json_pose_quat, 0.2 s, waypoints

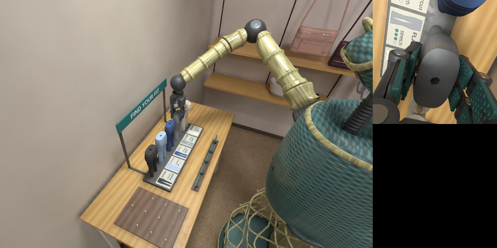R 732 -282 207, 1 0 -100, 100 -8 1, 46. Camera 413 579 963, 21 -71 -67, -95 -32 4
{"arm": {"position": [0.732, -0.282, 0.207], "rotation": [0.001, 0.735, 0.678, 0.002], "gripper": 0.046}}

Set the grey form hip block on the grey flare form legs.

{"arm": {"position": [0.733, -0.282, 0.205], "rotation": [0.002, 0.733, 0.681, 0.003], "gripper": 0.068}}
